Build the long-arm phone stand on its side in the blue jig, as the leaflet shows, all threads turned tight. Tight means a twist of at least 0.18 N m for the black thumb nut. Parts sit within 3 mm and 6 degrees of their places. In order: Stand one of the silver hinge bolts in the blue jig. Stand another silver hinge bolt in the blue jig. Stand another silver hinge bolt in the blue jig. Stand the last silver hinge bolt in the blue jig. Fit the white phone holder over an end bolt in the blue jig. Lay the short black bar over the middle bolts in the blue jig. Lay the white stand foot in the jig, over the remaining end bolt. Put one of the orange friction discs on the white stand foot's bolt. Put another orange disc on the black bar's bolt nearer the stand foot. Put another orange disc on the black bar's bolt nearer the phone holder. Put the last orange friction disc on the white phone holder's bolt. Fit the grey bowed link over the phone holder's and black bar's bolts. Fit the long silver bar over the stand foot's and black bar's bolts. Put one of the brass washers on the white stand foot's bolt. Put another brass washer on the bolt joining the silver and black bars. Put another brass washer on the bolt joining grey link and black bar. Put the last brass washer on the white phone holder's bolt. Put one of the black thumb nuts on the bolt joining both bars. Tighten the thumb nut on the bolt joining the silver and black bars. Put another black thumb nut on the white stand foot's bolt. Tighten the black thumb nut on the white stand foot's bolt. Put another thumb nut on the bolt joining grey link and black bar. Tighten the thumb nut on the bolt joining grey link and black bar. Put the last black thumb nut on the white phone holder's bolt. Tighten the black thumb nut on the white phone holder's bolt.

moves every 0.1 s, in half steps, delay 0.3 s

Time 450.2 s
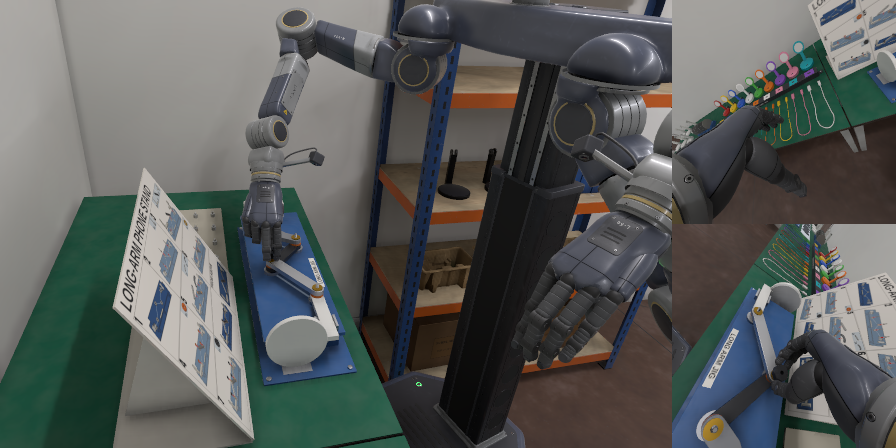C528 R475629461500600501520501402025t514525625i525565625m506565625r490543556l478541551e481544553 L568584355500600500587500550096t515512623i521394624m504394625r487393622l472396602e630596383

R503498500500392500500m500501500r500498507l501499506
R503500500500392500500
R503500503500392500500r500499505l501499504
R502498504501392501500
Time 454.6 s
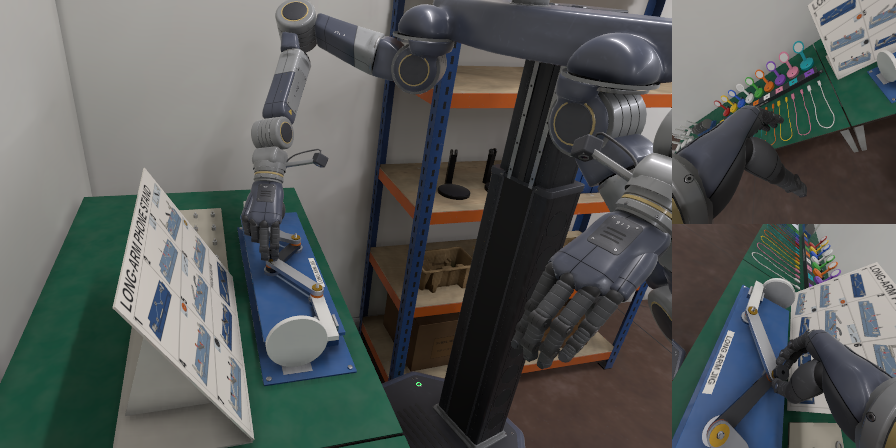C528 R475629461500600500499500400022t515528624i524564625m506566626r490543556l478541551e480533550 L568584355500600500587500550096t515512623i521394624m504394625r487393622l472396602e630596383

R501498501499414501500t500496500i500505500m500504500r500498503l501498502
R503500500500404500500r500498506l500498505
R503500500501400499500r500499505l500499504
R503498500500400500500r500500503l500499503
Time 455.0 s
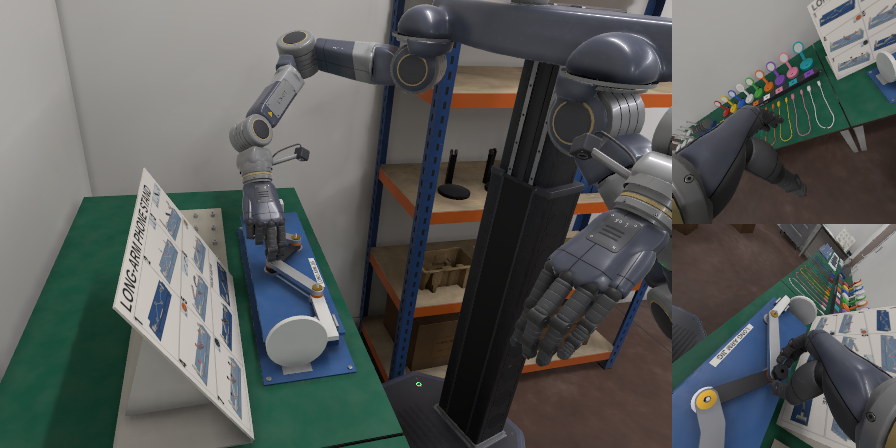C528 R475629462499600500551500414031t515524624i524569625m506570626r490542556l478541551e480550551 L568584356500600500587500550096t515512623i521394624m504394625r487393622l472396602e630596383

R503498503500400500500r500500502
R502500504501400501500r500500502l501500502
R502500504501402501500r500500502l501500502
R500498503500402500500r500500502
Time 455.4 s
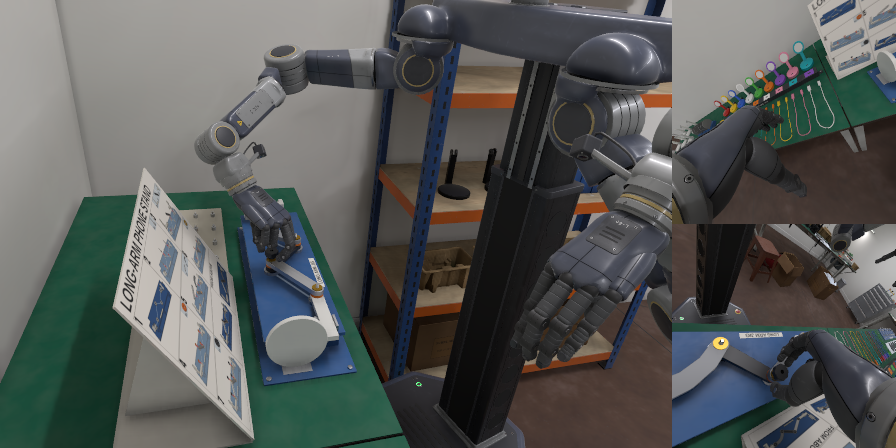C528 R475629461500600499596500473034t515522624i524571625m506571626r490541562l478539556e474553532 L567584355500600500587500550096t515512623i521394624m504394625r487393622l472396602e630596383

R500498503500402500500r500500502l500500502
R501500501501402501500t500505500i500496500m500495500r500500503l500500502
R501500501499402501500
R500498503500414500500i500496500m500495500
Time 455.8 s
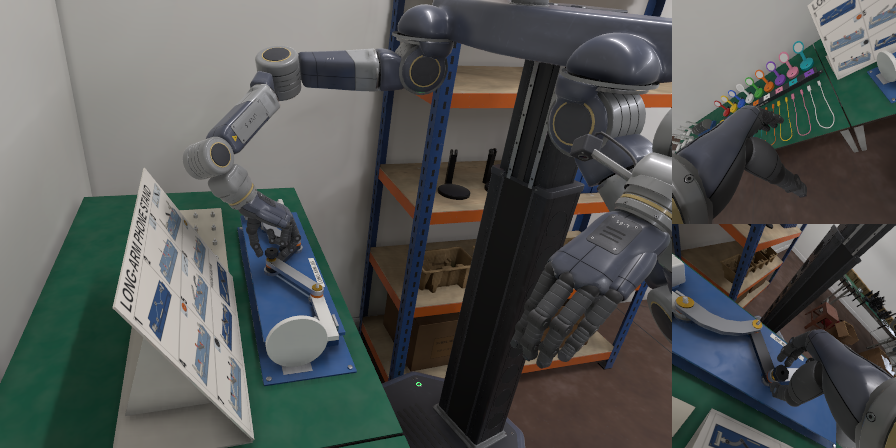C528 R475629462500600499592500538034t515522624i524571625m506571626r490541564l479539558e473552517 L568584355500600500587500550096t515512623i521394624m504394625r487393622l472396602e630596383

R500498503500452500500t499504500i500496500m500494500
R500500503500486500500t499499500i500496500m500494500
Ri500496500m500499499
Ri500496500
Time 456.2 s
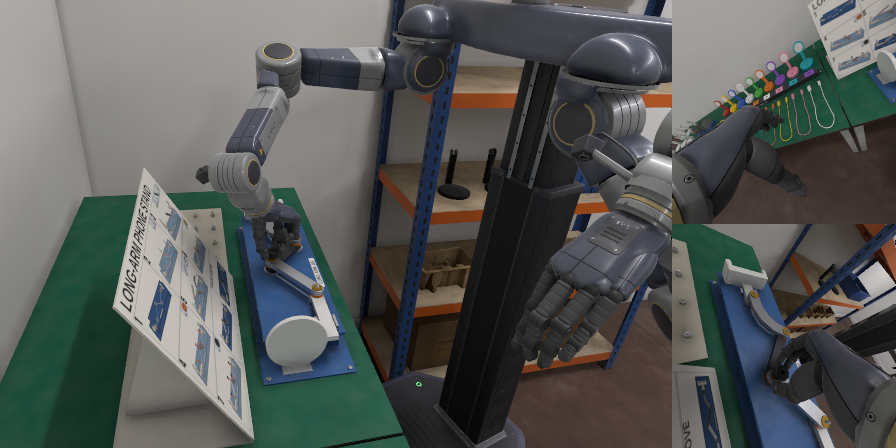C528 R475629462500600500549500587025t516527624i524567625m506566626r490541566l479539560e474548505 L568584355500600500587500550096t515512623i521394624m504394625r487393622l472396602e630596383

R501500501i500496500
Ri500495500
R503500503500524500500t500507499i500499500m500498500r500500499
R503500503500564500500t501511498i499497499m500496499r500500497l501500497
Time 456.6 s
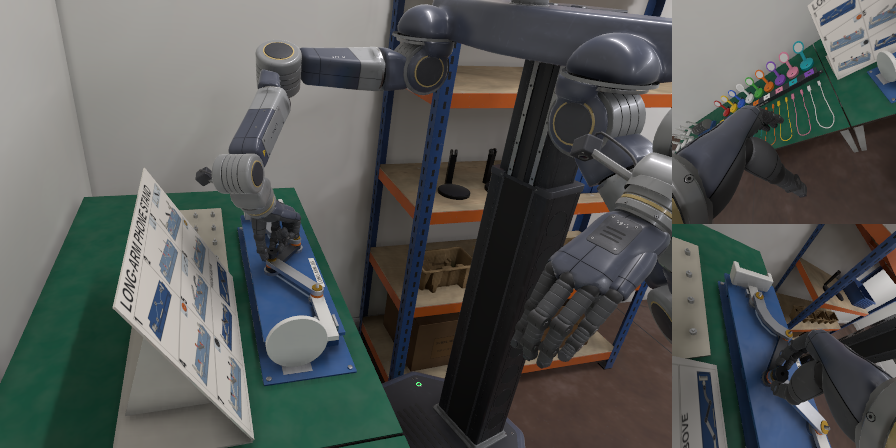C528 R475629462500600500547500588024t515525624i524562625m506565625r490541566l479539560e474547504 L568584355500600500587500550096t515512623i521394624m504394625r487393622l472396602e630596383

R501500501500592500500
R500500503500600500500t502510498i499495498m500494498r500500497
R500500503499600501500t502511497r500500497l501500497
R501500501499600501500t502513496i499493497m500493497r500500497
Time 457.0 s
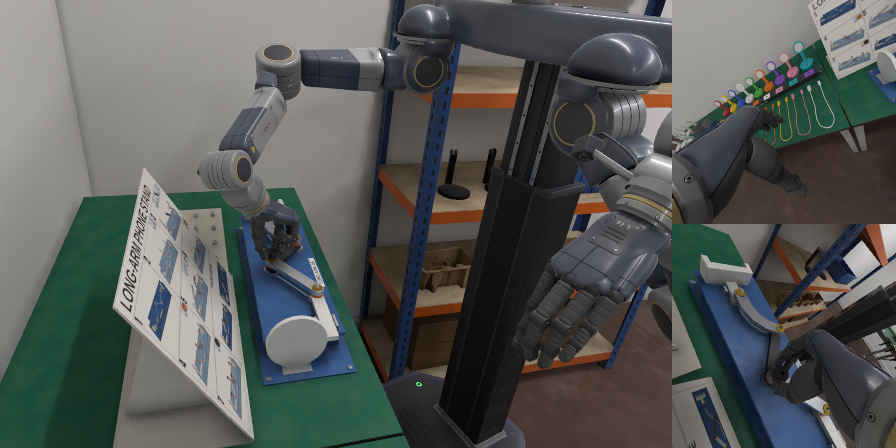C528 R475629462500600500579500561021t514527624i524562626m506565625r490541564l479539557e473550510 L568584355500600500587500550096t515512623i521394624m504394625r487393622l472396602e630596383

R501500501500600500500t503515496m500492497r500500497
R501498501500600500500i498493498r500500497l500500498
R500498503500600500500i498493498l500500498
R500500503499600501500r500501497l500501498
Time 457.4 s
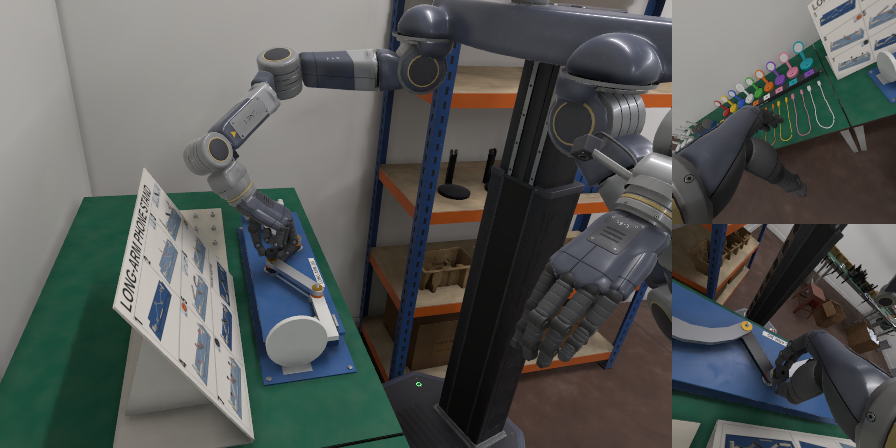C528 R475629461500600500599500489020t514528624i524561625m506564625r490540561l480539555e474553528 L568584355500600500587500550096t515512623i521394624m504394625r487393622l472396602e630596383

R500500503499600501500
R500498503500600500500
R500500503500592500500r499501499l500501499
R500500503499578501500
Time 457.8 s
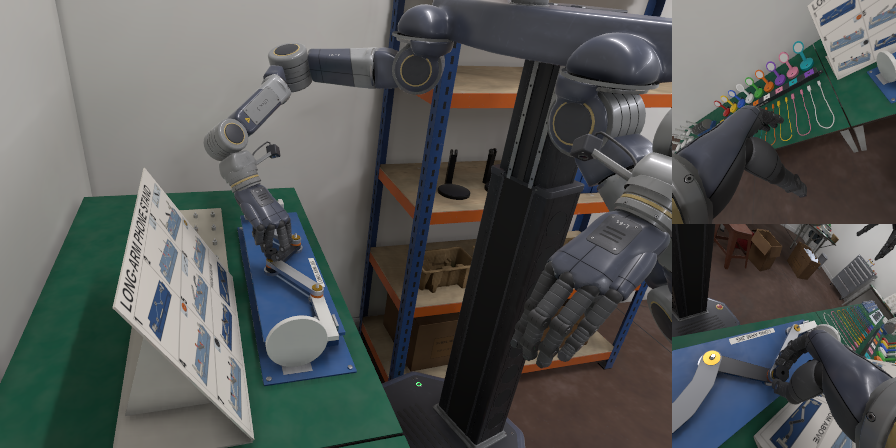C528 R475629461500600500563500422020t515528624i524562625m506564625r491541558l479540552e479552548 L568584355500600500587500550096t515512623i521394624m504394625r487393622l472396602e630596383

R501500501501568501500
R501500501501548501500t501508498i499495498m500496498e488400454
R501500501500518500500t500501500i500499500m500499500
R500500503500484500500t500499500i500502500m500501500r501500500
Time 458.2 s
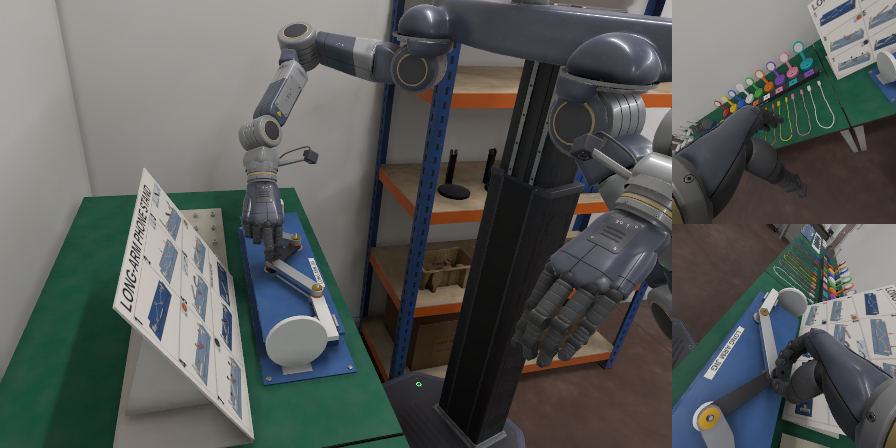C528 R475629461500600500511500401020t515528624i524562625m506564625r490542557l479541551e481543554 L568584356500600500587500550096t515512623i521394624m504394625r487393622l472396602e630596383

R502500504500452500500t500498500i500503500m500503500
R500500506500432500500t500497500i500504500m500504500
R500498503499418501500t500495500i500507500m500506500r500499502l500499502
R503498500499408501500t500497500i500507500m500504500l500499504
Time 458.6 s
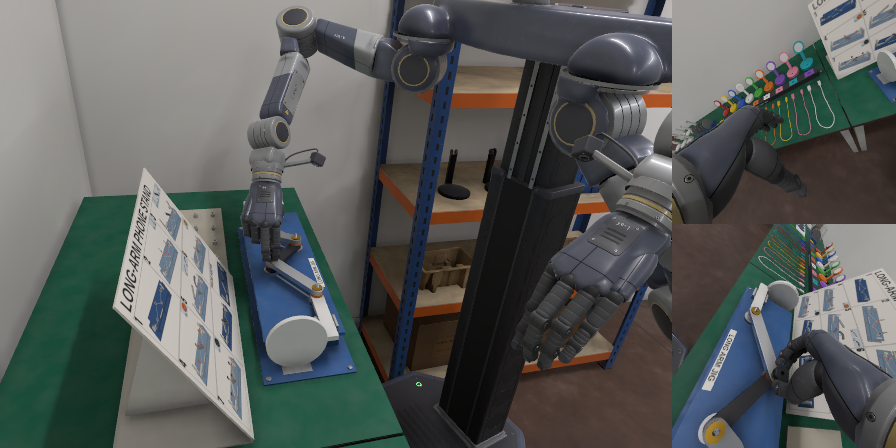C528 R475629461500600501508501400023t515526624i524563625m506565625r490542557l479541551e480535551 L568584355500600500587500550096t515512623i521394624m504394625r487393622l472396602e630596383

R503500500500402500500r499499506l500499503
R503500500500400500500i500502500r499499504l500499505
R503498503500402500500
R502498504501402501500i500499500r500500502l500500504
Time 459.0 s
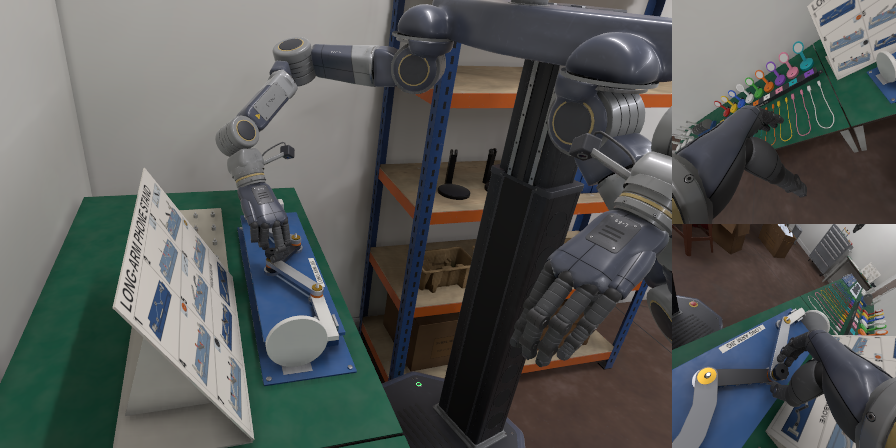C528 R475629462500600500573500432034t515522624i524572625m507571625r491541560l479540554e478552545 L567584355500600500587500550096t515512623i521394624m504394625r487393622l472396602e630596383

R500498503501400501500r500500502
R501500501501400501500r500500502
R501500501500402500500r500500502l501500501
R500500503500402500500t500502500i500499500m500499500r500500502
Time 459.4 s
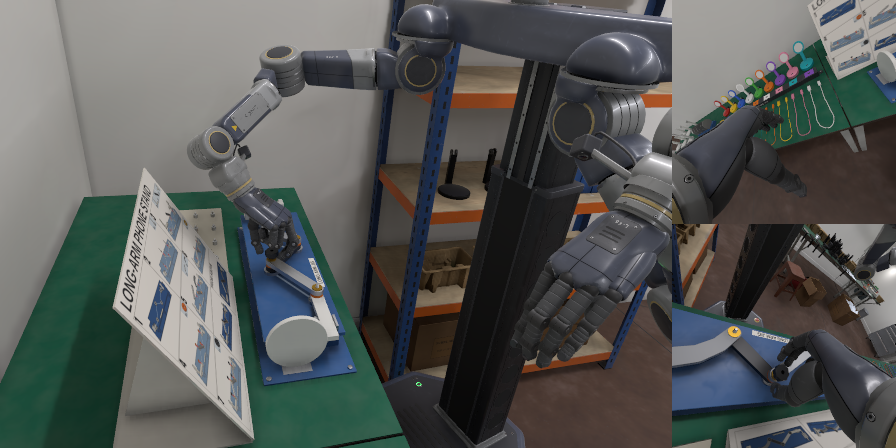C528 R475629462500600499600500501034t515522624i524571625m507571625r490540564l478539559e473552525 L568584355500600500587500550096t515512623i521394624m504394625r487393622l472396602e630596383

R500498503501402501500t500505500i500495500m500495500
R500498503501404501500
R501500501500432500500t500504500i500495500m500495500
R503500503500472500500t500504500i500495500m500495500
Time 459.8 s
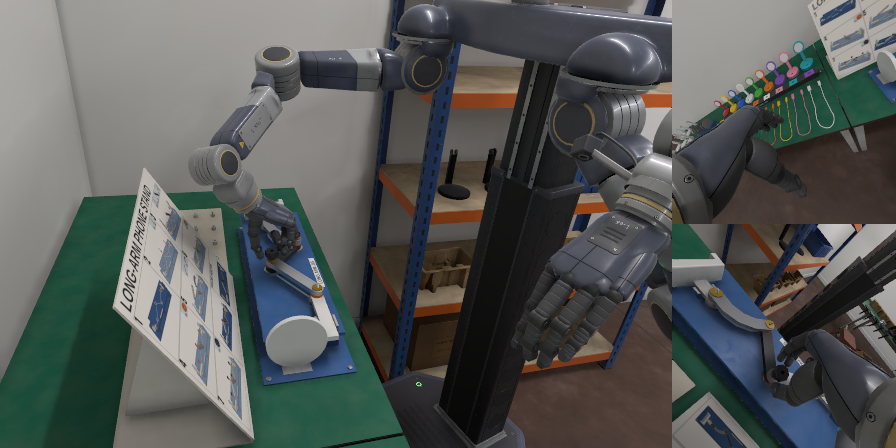C528 R475629462500600500572500570031t515524624i524570625m507570625r490540566l479539560e474549508 L568584355500600500587500550096t515512623i521394624m504394625r487393622l472396602e630596383

Rt500504500i500495500m500495500
Rt500499500i500495500m500501500
Rt500503499i500499499m500499499
Rt501510497i499498499m500496498r500500498l500500498
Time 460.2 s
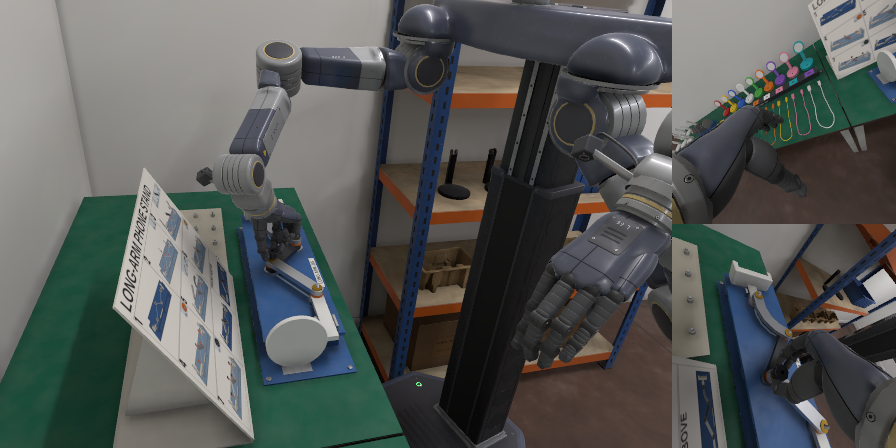C528 R475629461500600500547500588023t515527625i524564625m507565626r490540566l479539560e474547504 L568584355500600500587500550096t515512623i521394624m504394625r487393622l472396602e630596383

Rt501517496i499496499m499493498r500500497
Rt501513497i499495499l501500497
R500498503r500500497
Rt501510498i499494498r500500497l501501497
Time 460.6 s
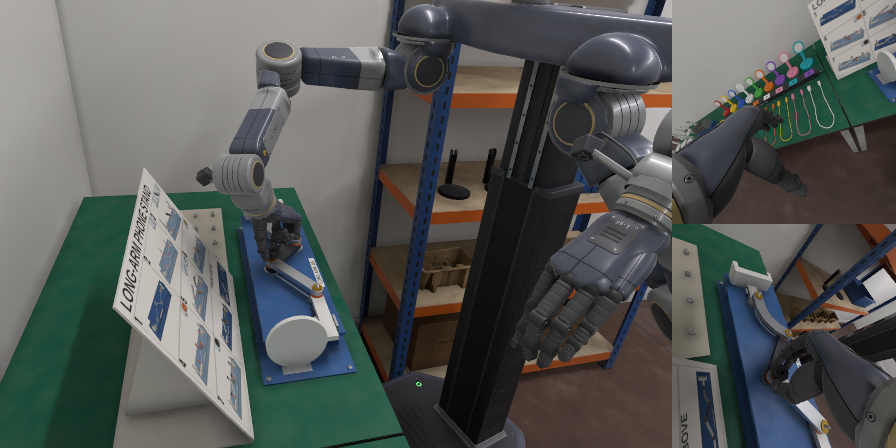C528 R475629462500600500547500588021t515528624i524563625m506564625r490540564l479539558e474547504 L568584355500600500587500550096t515512623i521394624m504394625r487393622l472396602e630596383

hold
R500500503500514500500t501511497r500500497l500500498
R501500501500552500500l500500498
R503500503500584500500r500501497l500500498
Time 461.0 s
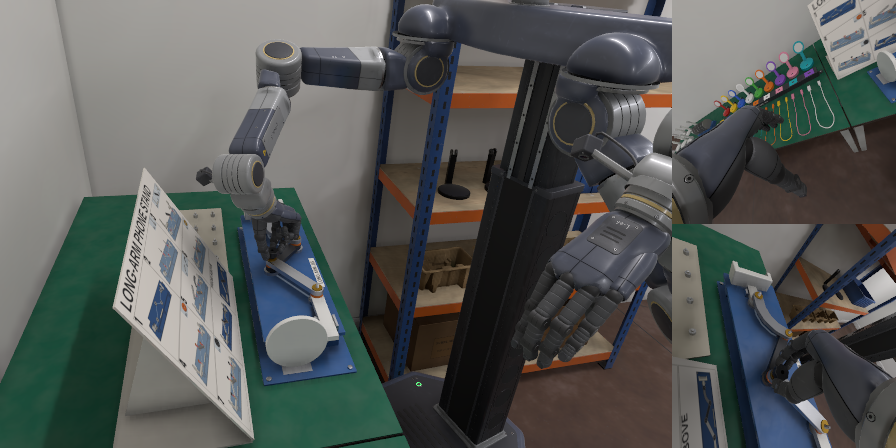C528 R475629462500600500547500588021t515528624i524563625m506564625r490540561l479540555e474547504 L568584355500600500587500550096t515512623i521394624m504394625r487393622l472396602e630596383

R502500504500598500500
R500500503497600500500t501512497r500501498l500501498
R500500503499600501500t502514496i499494498m500493497r500501498
R501498501500600500500t502515496
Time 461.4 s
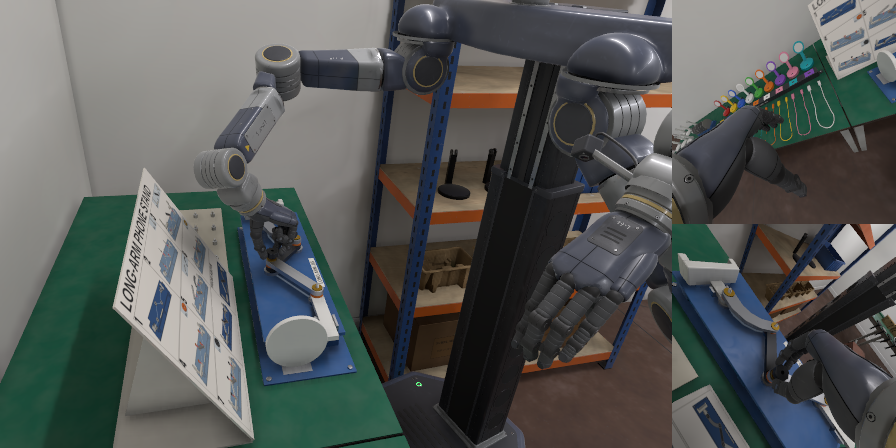C528 R475629462500600500581500558020t515528624i524562625m506564625r490540558l479540553e474550508 L568584355500600500587500550096t515512623i521394624m504394625r487393622l472396602e630596383

R501498501500600500500t502516496i499493498m500492497r499501499l500501499
R501500501499600501500r499502499
R501500501499600501500
R500498503499600501500
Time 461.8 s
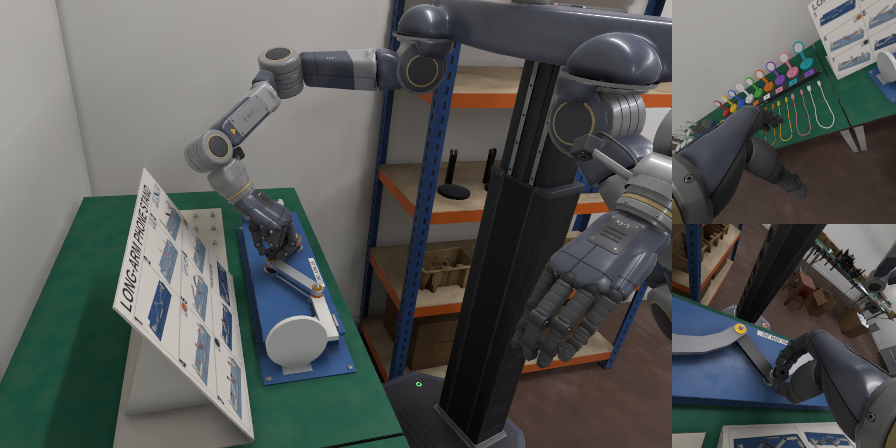C528 R475629461500600501597500475020t514528624i524562625m506564625r490541556l478541551e474553531 L568584355500600500587500550096t515512623i521394624m504394625r487393622l472396602e630596383

R500498503499600501500
R501500501500596500500
R501500501500582500500
R501500501500570503500
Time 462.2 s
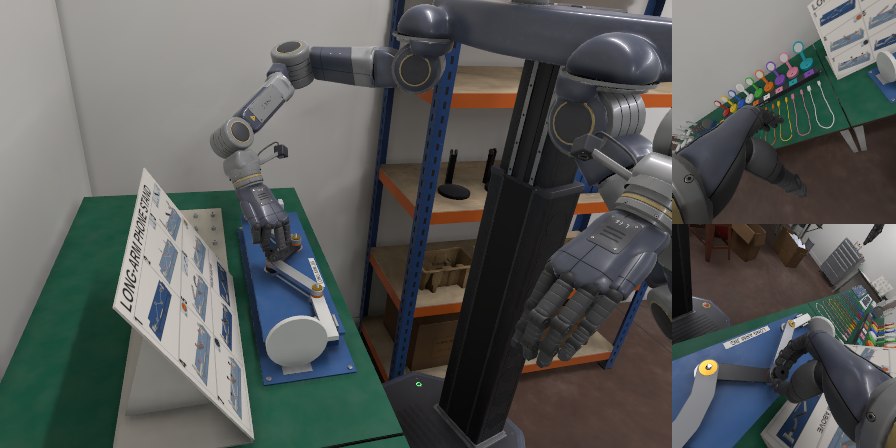C528 R475629461500600500552501415020t514529624i524563625m506564625r490543556l478542551e480550551 L568584356500600500587500550096t515512623i521394624m504394625r487393622l472396602e630596383

R501500501500558503500t502511497i499495499m500494498
R501500501500528500500t500503499i500498499m500498499
R501500501499494499500t500499500i500501500m500501500
R500500503500460500500t500498500i500502500m500502500
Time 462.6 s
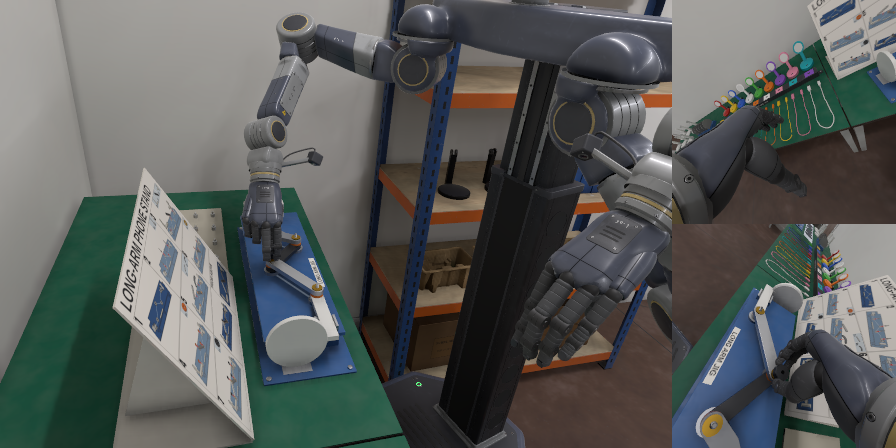C528 R475629461499600501504501400020t514529624i524563625m506564625r490543556l478542551e481538553 L568584356500600500587500550096t515512623i521394624m504394625r487393622l472396602e630596383

R500498506500438500500t500497500i500504500m500504500
R502498504499424499500t500496500i500505500m500505500
R501500501500410500500t500496500i499507500m500505500r500499502l500500503
R503500500500402500500r500498506l500499504
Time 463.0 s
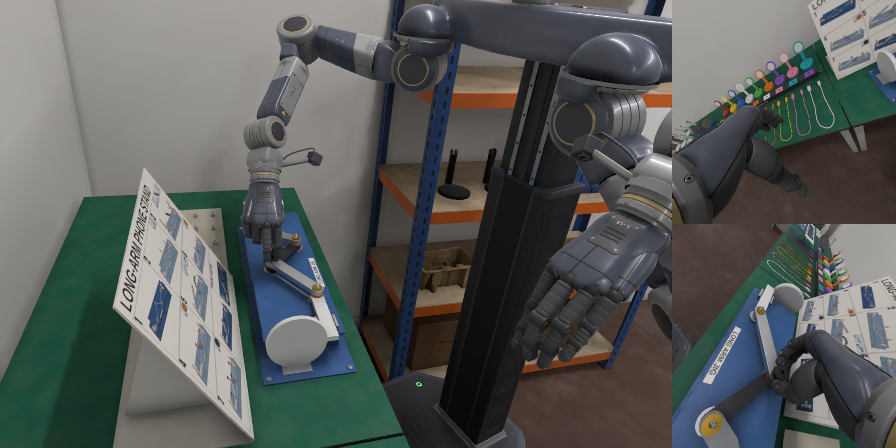C528 R475629462500600501523501403025t515526624i524565625m506566625r490543556l478542551e481544554 L568584356500600500587500550096t515512623i521394624m504394625r487393622l472396602e630596383

R503498500500402500500i500503500r500499504l501498506
R503498500500402500500r500499506l501499503
R503498503500400500500i500499500r500499505l500500502
R502500504500400500500r500499505l500500502
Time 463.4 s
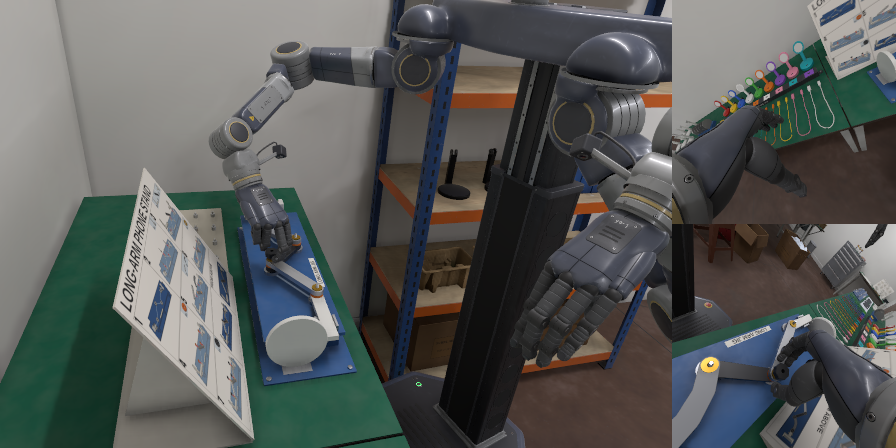C528 R475629462500600500581500442035t514522624i524572625m506571625r490541560l478541555e477553542 L567584355500600500587500550096t515512623i521394624m504394625r487393622l472396602e630596383

R500500503501402501500r500500502
R501498501501402501500r500500501
R501498501500402500500
R500500503500402500500t501505500i500496500m500495500l501499501
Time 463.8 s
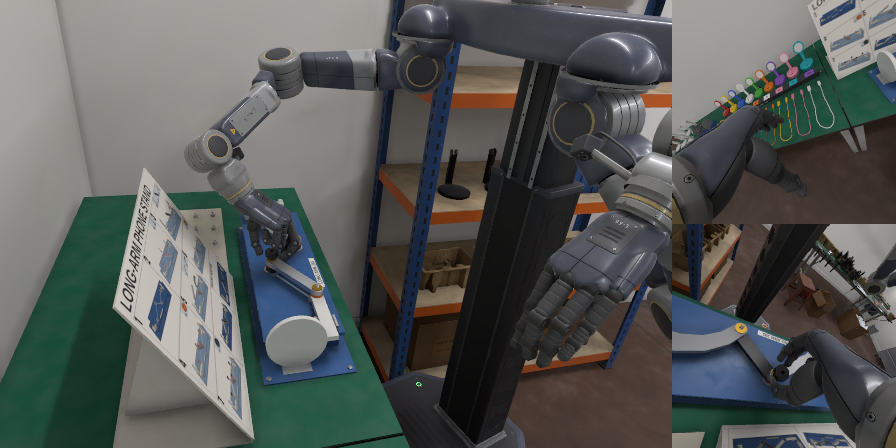C528 R475629462500600499600500505034t514522624i524571625m506571625r490540565l478540558e473553526 L568584355500600500587500550096t515512623i521394624m504394625r487393622l472396602e630596383

R500500503500402500500
R500498503500422500500t500505500i500495500m500495500
R502498504500462500500t500504500i500495500m500495500
R502500504499490501500t500504500i500495500m500495500
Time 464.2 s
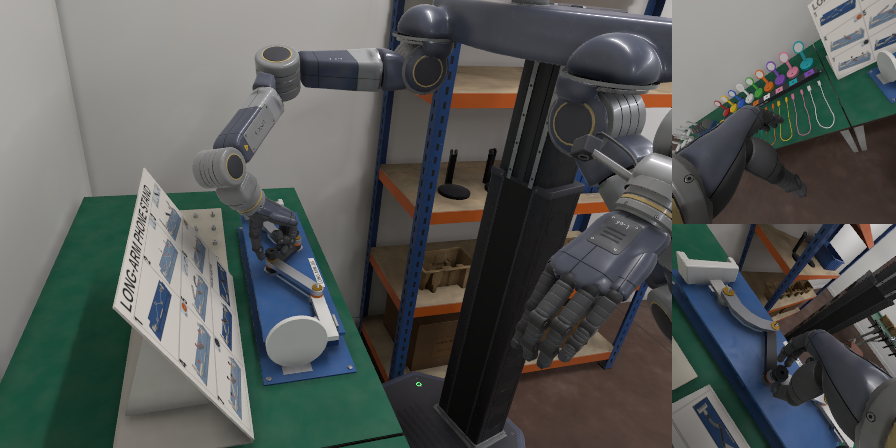C528 R475629462500600500569500572030t515524624i524569625m506569625r490540566l478539559e474550509 L568584355500600500587500550096t515512623i521394624m504394625r487393622l472396602e630596383

Rt500499500i500495500m500499500
Ri500495500
Rt500506499i500499500m500497499
Rt501514497i499498499m500494498r500501498l500500498
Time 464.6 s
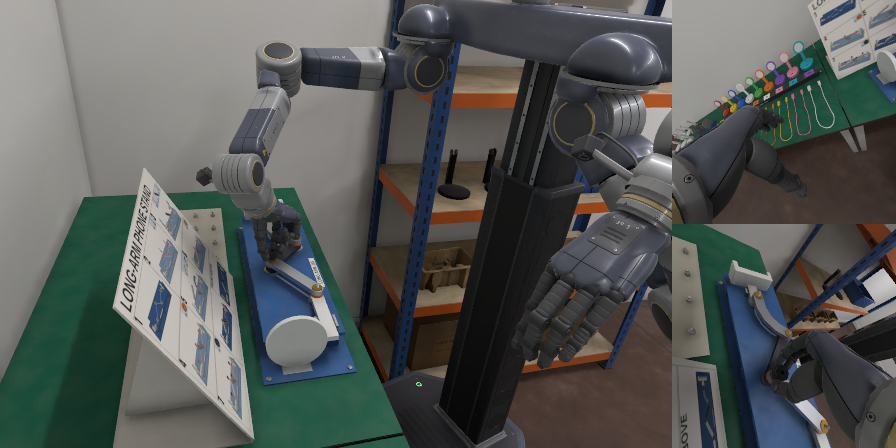C528 R475629462500600499547500588023t515527625i524564625m506564626r490540566l479539559e474548504 L568584355500600500587500550096t515512623i521394624m504394625r487393622l472396602e630596383

Rt501516496i499497498r500500497
Rm500494497l501500497
Ri499494498m500493497r500500497
R501498501500502500500m500492497r500500497l501501498
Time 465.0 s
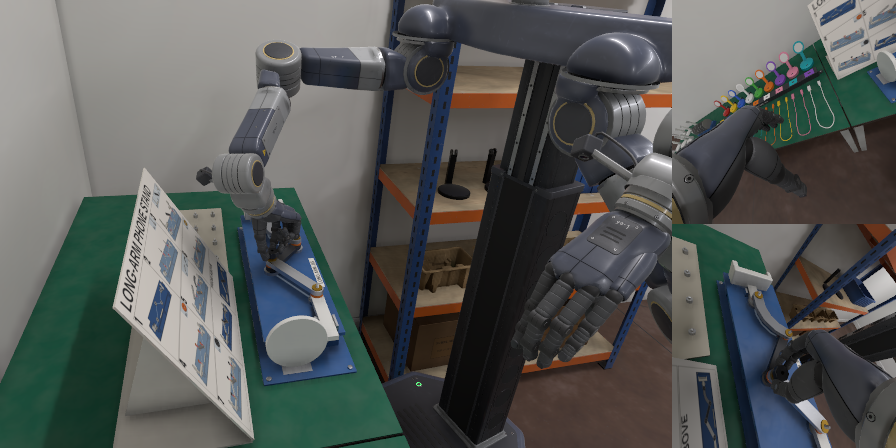C528 R475629462500600499548500588021t515528625i524563626m506564626r490541565l479539558e474548504 L568584355500600500587500550096t515512623i521394624m504394625r487393622l472396602e630596383

R501498501500530500500l501501498
R501500501500572500500r500500497l500500498
R500500503500594500500l500500498
R502500504500600500500
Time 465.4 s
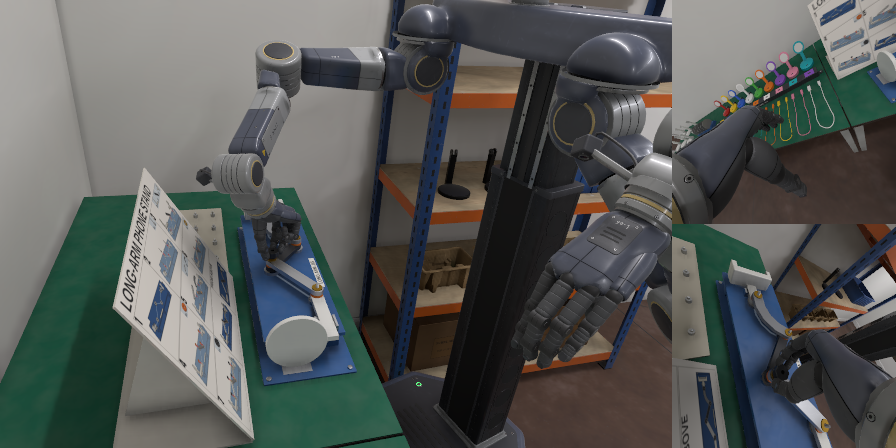C528 R475629461500600500556500583020t515528624i524563625m506564625r490540561l479540555e474548505 L568584355500600500587500550096t515512623i521394624m504394625r487393622l472396602e630596383

R502500504500600500500r500501497l500501498
R501500501500600500500t501515496i499493498m500491497
R501498501500600500500t502517496i499492498m500490497
R501498501499600501500t502517495m499490496r500501499l500501499
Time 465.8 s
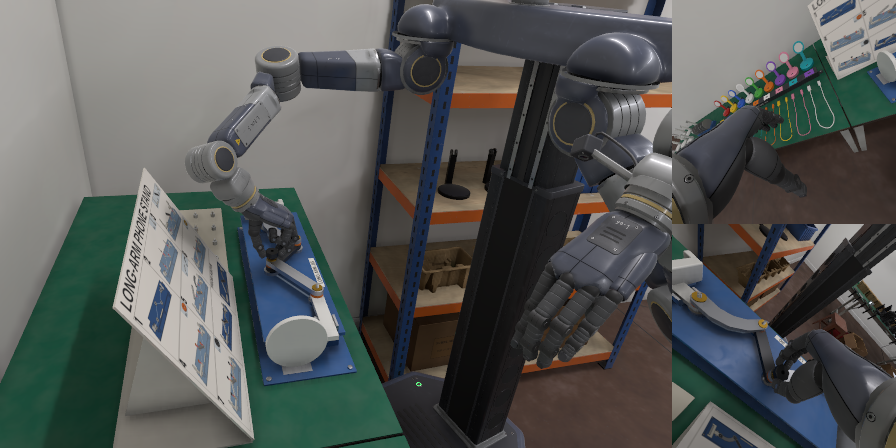C528 R475629462500600500597500523020t515528624i524563625m506564625r490540559l479540553e473552519 L568584355500600500587500550096t515512623i521394624m504394625r487393622l472396602e630596383

R500500503499600501500
R500500503500600500500r500501499
R500500503500600500500r499501499
R501500501499598501500
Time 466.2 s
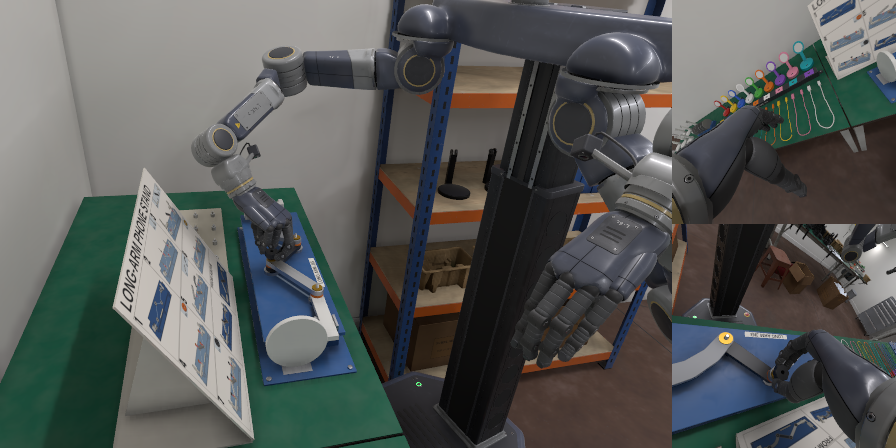C528 R475629461500600500585501448020t515529624i524562625m506564625r490542557l478541551e476554540 L568584355500600500587500550096t515512623i521394624m504394625r487393622l472396602e630596383

R501500501499588501500
R500500503500574500500
R500500503501566501500m500491497r500501500
R501500501501544501500t501508498i499496499m500495498
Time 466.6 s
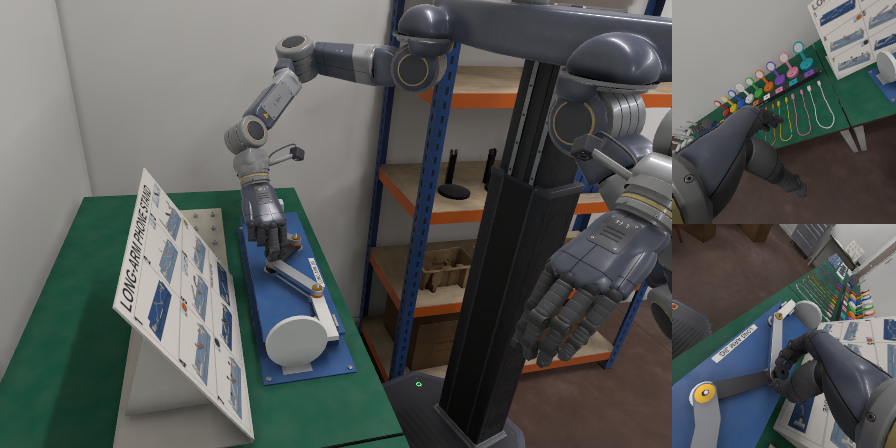C528 R475629461500600500529500404020t515529624i524562625m505564625r490542556l478542551e481547554 L568584356500600500587500550096t515512623i521394624m504394625r487393622l472396602e630596383

R501500501500512500500t500499500i500501500m500501500r500499500
R500500503500476500500t500498500i500502500m500502500r500499500
R502500504500446500500t500498500i500503500m500503500
R502500504500430500500t500497500i500504500m500504500
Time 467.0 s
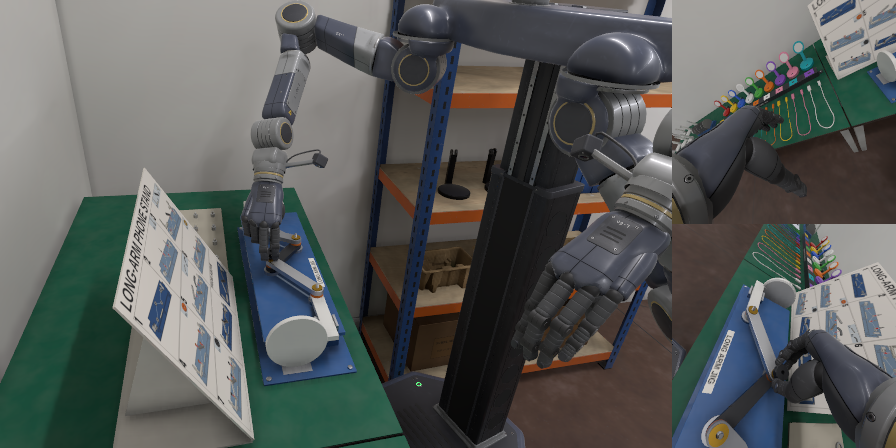C528 R475629461500600501497501400021t515527625i524563625m506564625r490543556l478542551e480533550 L568584355500600500587500550096t515512623i521394624m504394625r487393622l472396602e630596383

R501498501500418500500t500495500i500507500m500505500r500499502l500499502
R501498499500406500500t500496500r500499504l500499503
R503500500500402500500t500498500l501497504
R503500503500402500500m501501500r500499506l501499505
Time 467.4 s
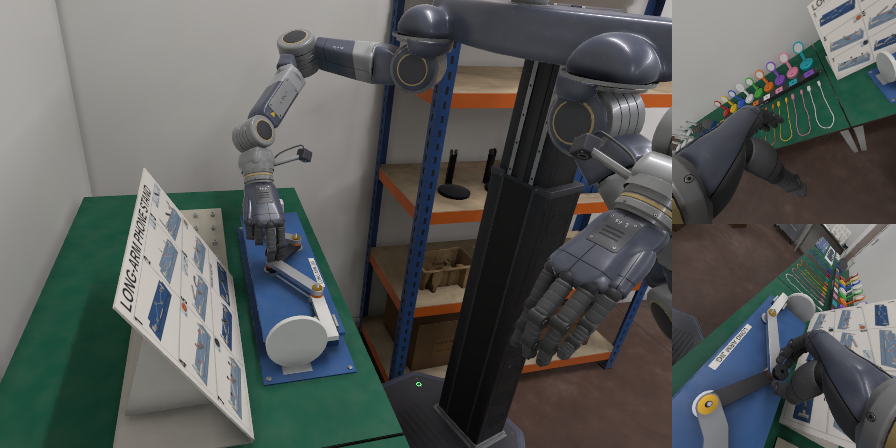C528 R475629462500600501538501407028t515525625i524567625m506568625r490542556l478542551e481547554 L568584356500600500587500550096t515512623i521394624m504394625r487393622l472396602e630596383

R503498503500402500500i499500500
R503498503500402500500r500500504l500500503
R500500503500402500500r500500502
R500500503500402500500r500500502l500500502
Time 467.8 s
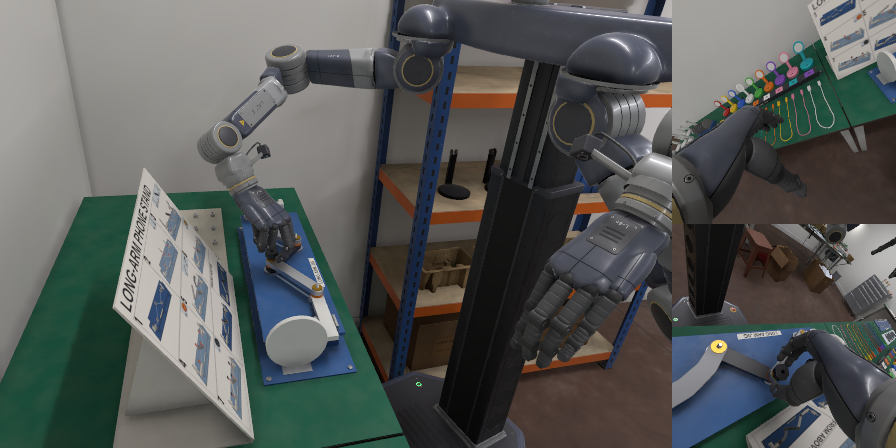C528 R475629462500600500591500458035t515522625i524572625m506571625r490540562l479539556e476553539 L567584355500600500587500550096t515512623i521394624m504394625r487393622l472396602e630596383

R500498503501402501500
R500498503501402501500t500504500i500496500m500496500l501500501
R501500501500402500500t500505500i500495500m500495500
R501500501500408500500t500505500i500495500m500494500
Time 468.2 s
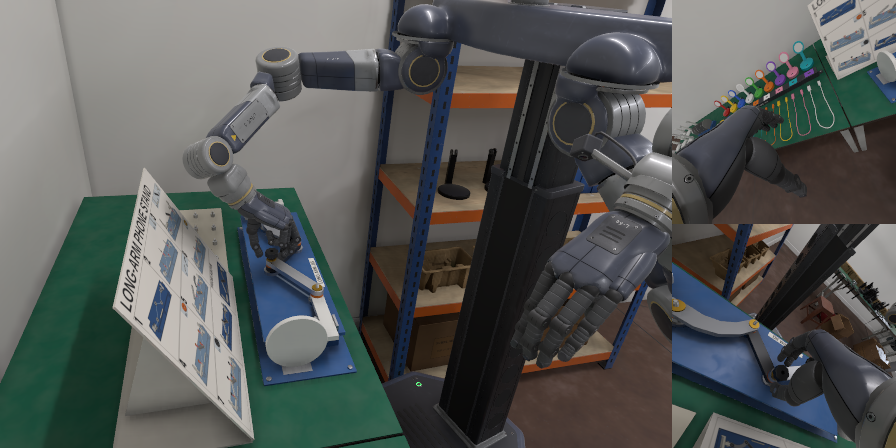C528 R475629462500600500592500540035t515522625i523572625m507571626r490540566l478539559e473552515 L568584355500600500587500550096t515512623i521394624m504394625r487393622l472396602e630596383

R500498503500440500500t500505500i500495500m500494500
Rt499502500i500495500m500494500
Rt499500500i500495500m500499500
Ri500494500m500500499
